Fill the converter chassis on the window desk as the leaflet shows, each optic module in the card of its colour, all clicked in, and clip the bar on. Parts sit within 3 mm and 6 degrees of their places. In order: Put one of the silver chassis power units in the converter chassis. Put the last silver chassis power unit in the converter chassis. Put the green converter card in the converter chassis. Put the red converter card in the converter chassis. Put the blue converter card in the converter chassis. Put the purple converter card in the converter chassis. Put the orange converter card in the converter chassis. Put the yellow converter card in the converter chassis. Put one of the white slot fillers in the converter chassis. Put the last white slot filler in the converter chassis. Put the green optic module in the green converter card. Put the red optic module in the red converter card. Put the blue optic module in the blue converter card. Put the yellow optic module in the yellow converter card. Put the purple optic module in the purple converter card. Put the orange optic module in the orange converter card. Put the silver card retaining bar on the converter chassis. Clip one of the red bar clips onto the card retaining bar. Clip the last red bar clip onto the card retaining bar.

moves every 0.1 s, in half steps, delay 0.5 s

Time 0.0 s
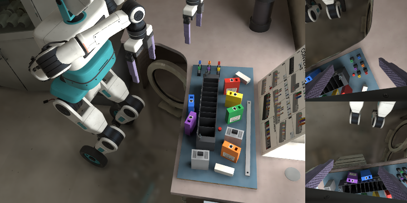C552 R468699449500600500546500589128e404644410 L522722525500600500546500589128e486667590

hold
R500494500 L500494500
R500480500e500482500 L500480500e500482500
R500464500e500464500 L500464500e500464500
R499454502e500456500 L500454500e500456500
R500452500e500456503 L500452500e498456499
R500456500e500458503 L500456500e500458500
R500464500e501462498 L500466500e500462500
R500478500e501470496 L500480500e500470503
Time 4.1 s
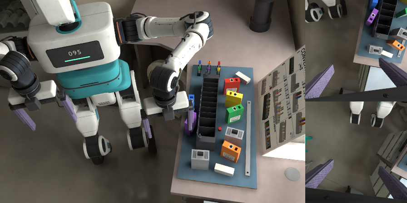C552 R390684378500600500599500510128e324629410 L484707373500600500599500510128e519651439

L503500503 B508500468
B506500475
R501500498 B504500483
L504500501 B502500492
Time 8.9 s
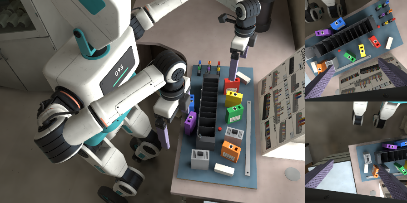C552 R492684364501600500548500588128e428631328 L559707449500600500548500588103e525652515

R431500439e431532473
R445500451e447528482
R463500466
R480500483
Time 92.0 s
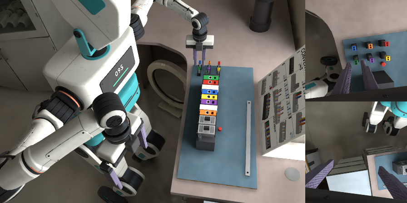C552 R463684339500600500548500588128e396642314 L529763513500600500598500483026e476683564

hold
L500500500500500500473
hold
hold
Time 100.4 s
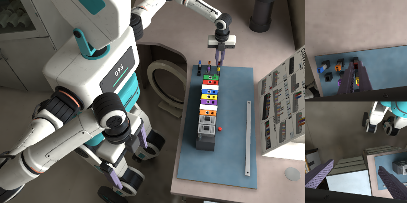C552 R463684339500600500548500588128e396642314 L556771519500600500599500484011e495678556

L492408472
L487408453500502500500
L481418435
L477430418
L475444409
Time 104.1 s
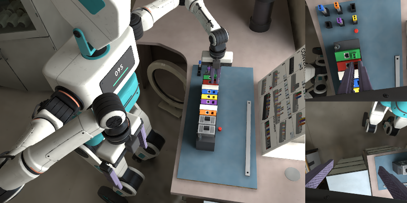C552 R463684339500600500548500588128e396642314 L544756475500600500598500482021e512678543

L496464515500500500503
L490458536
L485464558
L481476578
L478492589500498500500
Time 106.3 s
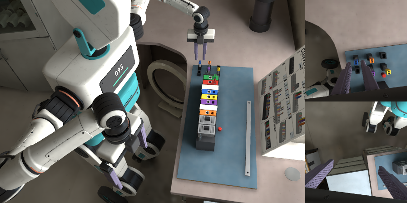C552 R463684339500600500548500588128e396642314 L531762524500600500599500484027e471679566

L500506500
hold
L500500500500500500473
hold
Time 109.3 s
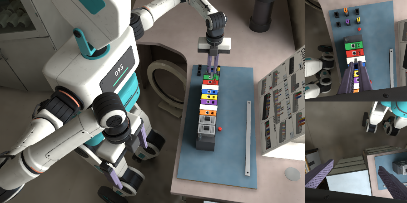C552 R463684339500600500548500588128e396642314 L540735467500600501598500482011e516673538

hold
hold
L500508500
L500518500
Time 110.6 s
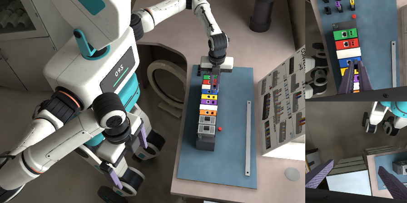C552 R462684339500600500548500588128e396642314 L541751460500600500598500481011e521677533

hold
hold
L502510501
L502502501500500500513
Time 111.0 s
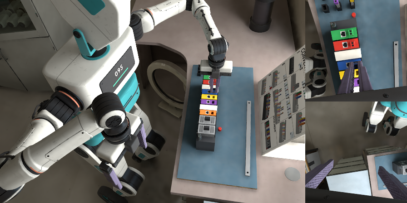C552 R462684339500600500548500588128e396642314 L541755460500600500598500481011e521679532

L500500500
hold
L500500500
hold
hold
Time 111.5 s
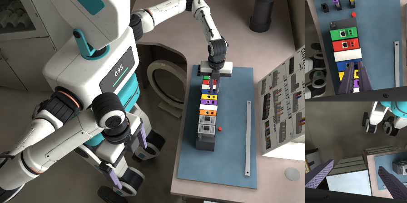C552 R462684339500600500548500588128e396643314 L541756460500600500598500481011e521679532

L503480505
L504460514500500500503
L509454536
L517458561
L521470580
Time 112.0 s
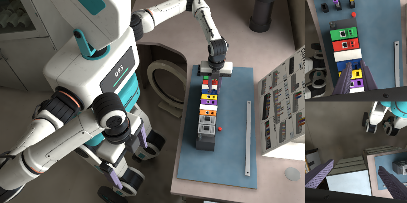C552 R463684339500600500548500588128e396642314 L541756460500600500598500481024e521679532

L525484591500498500500
L525500594
L524514593
L525524591
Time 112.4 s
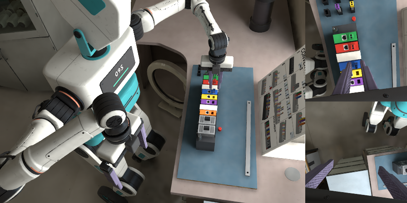C552 R463684339500600500548500588128e396642314 L543748466501600500598499481027e516677539

L523534587
L521550578
L519560565
L512554542
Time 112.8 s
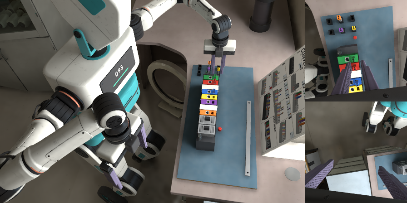C552 R463684339500600500548500588128e396642314 L548746486500600499598499482027e505677550

L505542519
L502524507
hold
hold
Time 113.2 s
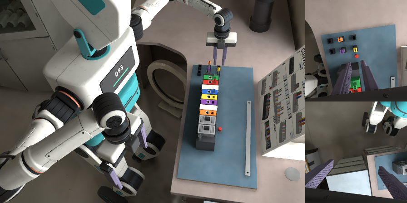C552 R462684339500600500548500588128e396642314 L553755504500600500598500482027e497678555

hold
hold
L500518500
L500536500500498500500
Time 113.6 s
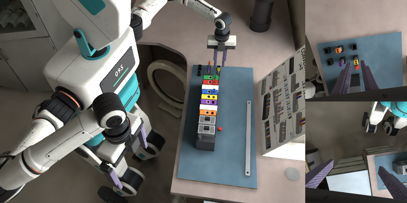C552 R463684339500600500548500588128e396642314 L554762509500600500598500482027e497678555

L500538500
L501532498
L500518500
hold
L500500500
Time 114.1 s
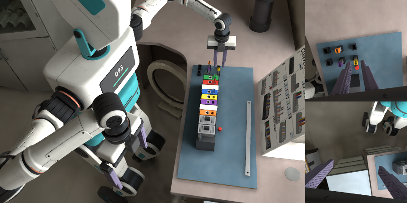C552 R462684339500600500548500588128e396642314 L554765508500600500598500482027e498679555

L500500500500500500473
hold
hold
hold
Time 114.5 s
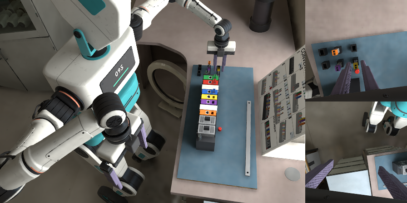C552 R463684339500600500548500588128e396642314 L554771508500600500599500483027e499679554

hold
hold
hold
hold
L500478500
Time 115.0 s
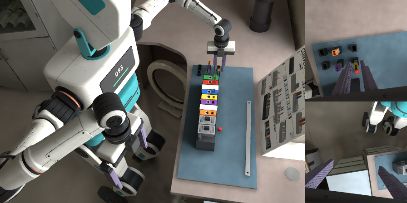C552 R463684339500600500548500588128e396642314 L554771508500600500599500483011e499679554

L501452498
L498422496
L496404489
L492402470
L487410447
L480426424
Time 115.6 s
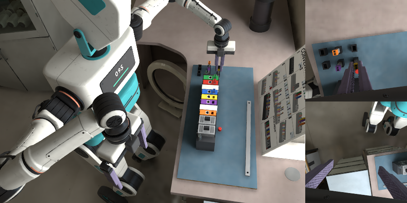C552 R463684339500600500548500588128e396642314 L554767508501600500599499483011e498679555

Re501500498 L476444410e547486466
L474462400
L475472396499502502500
L471488395
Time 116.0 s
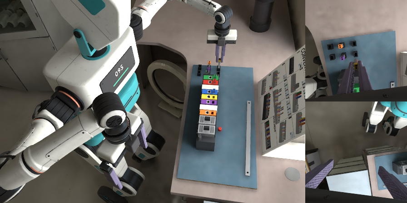C552 R462684339500600500548500588128e396642314 L553747503501600500599499483011e498677555

L472500393
L472516396
L476528404e547496435
L483538433
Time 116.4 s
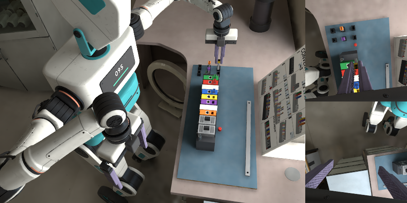C552 R462684339500600500548500588128e397642314 L547736483501600500599499483011e510674546

L491538464
L496526486
hold
hold
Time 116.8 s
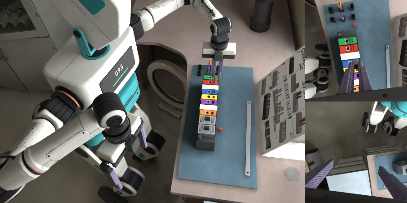C552 R463684339500600500548500588128e397642314 L541737460500600501598500482011e522673530

hold
L502508501
L502518501500502500500
L502524501
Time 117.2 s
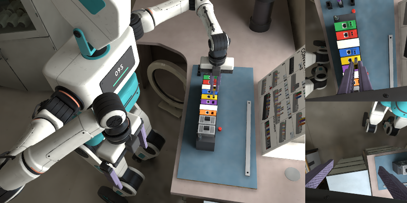C552 R463684339500600500548500588128e397642314 L539743453500600500598500482011e524675527

L500526500
L500530500
L500532500
L500532500
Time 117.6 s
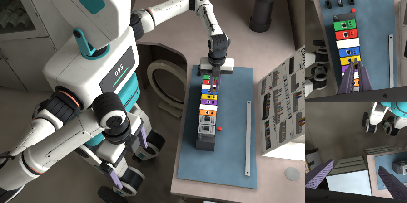C552 R463684339500600500548500588128e397642314 L540745453500600500598500482011e524675527

L500532500
L502536501
L502534501
L502522501
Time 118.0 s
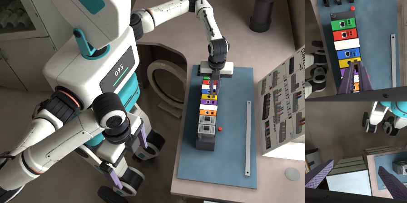C552 R462684339500600500548500588128e397642314 L540751453500600500598500481011e524678527

hold
hold
L502508501
L502502501500500500513
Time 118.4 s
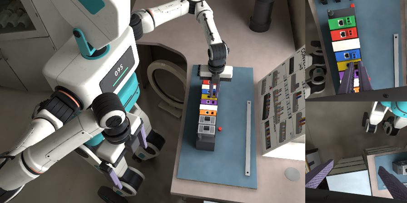C552 R462684339500600500548500588128e397642314 L540756453500600500598500481011e524679527

L502500501
hold
hold
hold
hold
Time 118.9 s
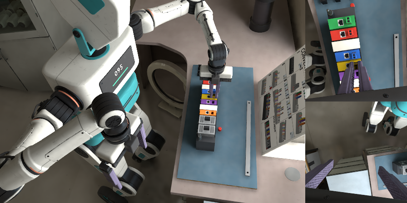C552 R462684339500600500548500588128e397643314 L540756453500600500598500481011e524679527

L499476507
L500454518500500500503
L501446545
L503452578
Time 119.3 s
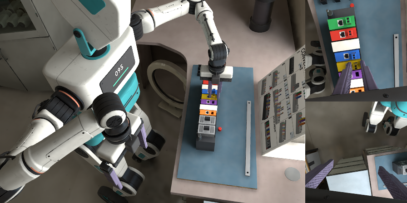C552 R463684339500600500548500588128e397642314 L540756453500600500598500481024e524679527

L503468596500498500500
L504486605
L504500608
L503512609
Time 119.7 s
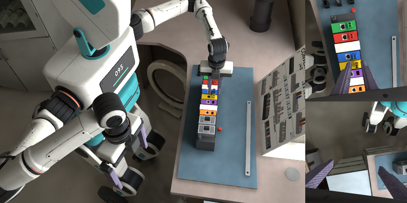C552 R463684339500600500548500588128e397642314 L540749456500600500598500481027e523678529

L502526606
L503536602
L505552593
Re500500500 L504562579503498500500e454506524
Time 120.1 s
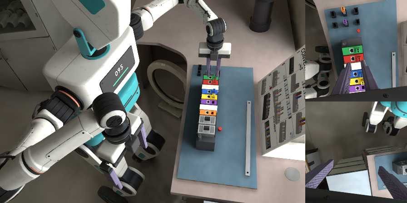C552 R463684339500600500548500588128e397642314 L541744481500600499598499482027e506677549

L502562551
L501550524
L501530511
hold
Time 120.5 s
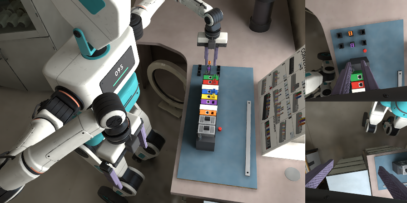C552 R462684339500600500548500588128e397642314 L541752503500600499598500482027e491677559

hold
hold
hold
L498518499
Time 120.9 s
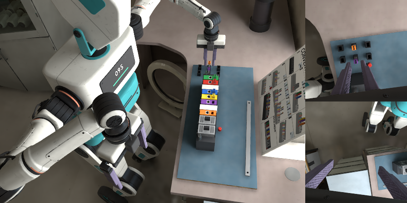C552 R463684339500600500548500588128e397642314 L542762511500600500599500483027e488678560

L498534499
L500538500
L500534500
L500520500
hold
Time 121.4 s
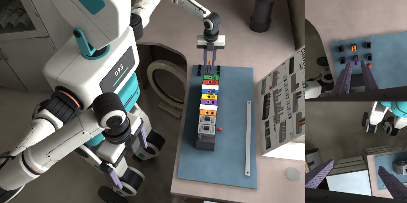C552 R462684339500600500548500588128e397642314 L542764511500600500599500483027e488678560

hold
L500500500500500500473
hold
hold
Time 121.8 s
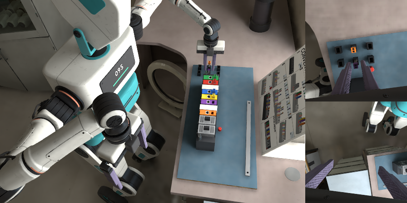C552 R463684339500600500548500588128e397642314 L542771511500600500599500483027e490678559

hold
hold
hold
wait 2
L500476500
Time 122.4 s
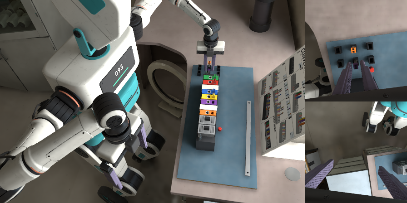C552 R463684339500600500548500588128e397642314 L542771511500600500599500483011e490678559

L500450500
L500422500
L498404496
L498398480
L498402459
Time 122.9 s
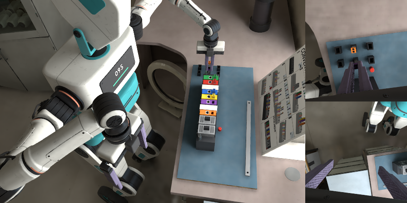C552 R463684339500600500548500588128e397642314 L542770511500600500599500483011e490678559

L497416435
L495434415
L494454401500502500500
L495468394
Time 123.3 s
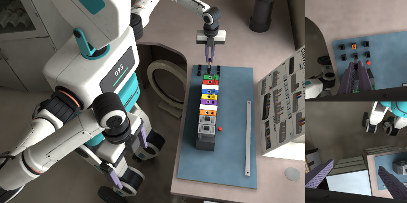C552 R462684339500600500548500588128e397642314 L541752510501600500599499483011e486677561

L495482391e575486438
L493492390e573482431
L495504391
L495514391
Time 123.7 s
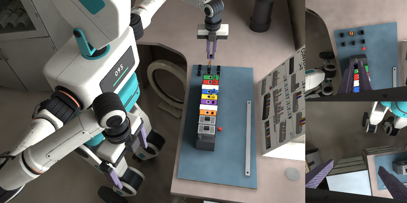C552 R463684339500600500548500588128e397642314 L541734492501600501598499483011e500676554

L495528394
L496540405497502500500
L497546435
L498544465
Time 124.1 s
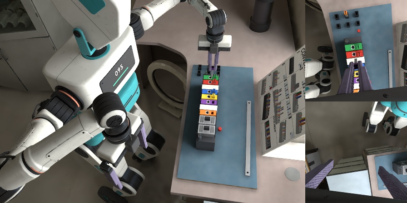C552 R463684339500600500548500588128e397642314 L539732471501600501598500482011e513673543

L499528486
hold
hold
hold
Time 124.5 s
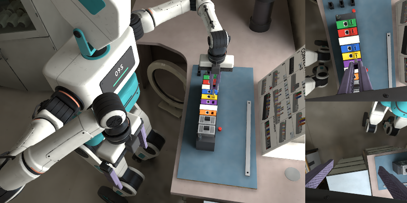C552 R463684339500600500548500588128e397642314 L538740448500600501598500482011e527675522

L503508500
L503518500500498500500e499500502
L500524500
L500524500
L500530500
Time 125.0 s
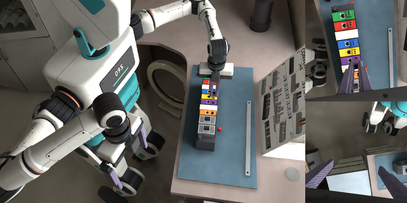C552 R463684339500600500548500588128e397642314 L538743446500600500598500482011e527676521

L500532500
L500532500
L500534500
L500536500
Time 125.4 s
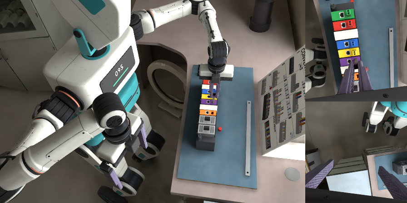C552 R462684339500600500548500588128e397643314 L538747446500600500598500482011e527677520

L500534500
L500522500
hold
hold
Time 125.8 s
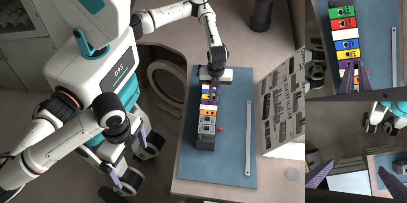C552 R462684339500600500548500588128e397642314 L538752446500600500598500483011e528679520

L502508501
L502500501500500500513
hold
hold
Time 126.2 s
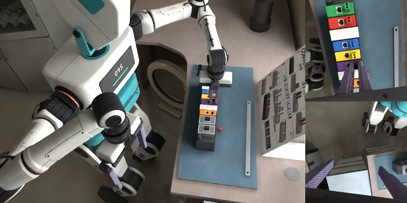C552 R462684339500600500548500588128e397643314 L538756446500600500598500482011e528680520

L500498500
hold
hold
hold
L501480506
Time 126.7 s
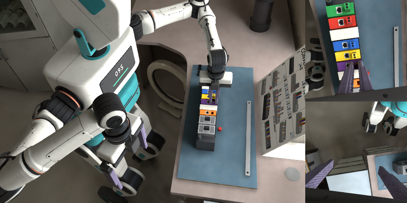C552 R463684339500600500548500588128e397643314 L538756446500600500598500482024e528680520

L501460514500500500503
L502452538
L504452564
L505466585
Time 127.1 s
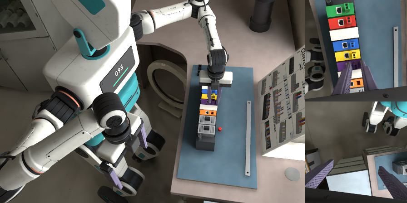C552 R463684339500600500548500588128e397643314 L538756446500600500598500482024e528680520

L507482595
L507496600
L507504600
L506510599
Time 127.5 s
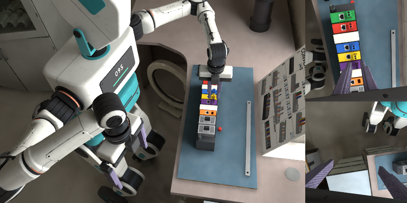C552 R463684339500600500548500588128e397643314 L539747452501600500598499482024e524677528

L507516600
L507522600
L507526597
L509530596500498500500
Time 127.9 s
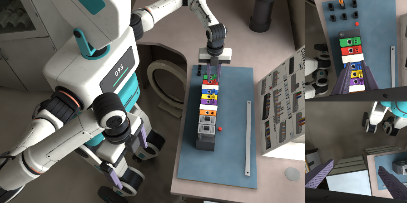C552 R463684339500600500548500588128e397643314 L540744473501600500598499482027e510677545

L507534595e442502529
Re503504500 L505540590e450504523
L504544582e462500518
L505544559e479496509
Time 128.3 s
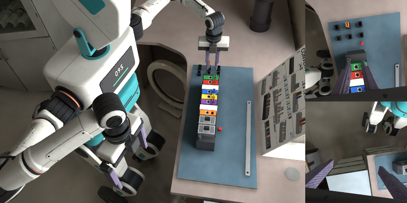C552 R463684339500600500548500588128e397643314 L542748495500600499598500482027e495677557

L502538535e493498505
L501522514e499500502
Le500502500
L500500500
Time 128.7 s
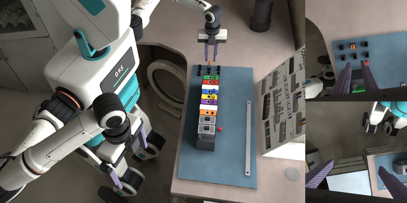C552 R463684339500600500548500588128e397643314 L543756515500600499599500483027e484677562

hold
L500502500
L501518498
L501534498
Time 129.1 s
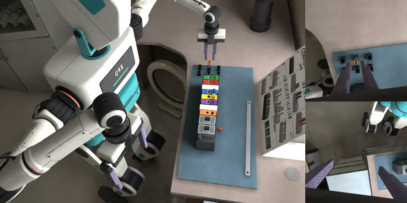C552 R463684339500600500548500588128e397643314 L544762522500600499599500483027e483677562

L500538500
L500532500
L500518500
hold
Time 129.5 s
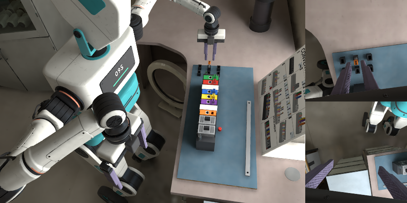C552 R462684339500600500548500588128e397643314 L544763522500600499599500483027e482677562

hold
L500500500500500500473
hold
hold
